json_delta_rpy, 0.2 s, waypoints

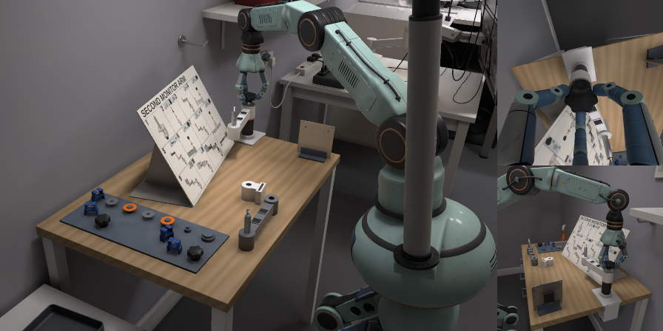R 545 -349 944, 0 0 -100, -74 68 0, 43, tips 0 -27 145, 26 16 146, -26 16 146. Base. Camera -130 1076 1529, 37 -80 -48, -90 -44 5

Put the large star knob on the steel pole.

{"arm": {"position": {"x": -0.8, "y": 0.6, "z": -5.2}, "rotation": {"roll": 0.0, "pitch": -0.1, "yaw": 0.0}, "grip": 0.20, "thumb": {"thumb_x": 0.0, "thumb_y": 23.0, "thumb_z": -10.0}, "index": {"index_x": -34.9, "index_y": -16.4, "index_z": -20.0}, "middle": {"middle_x": 34.7, "middle_y": -17.4, "middle_z": -21.0}}}
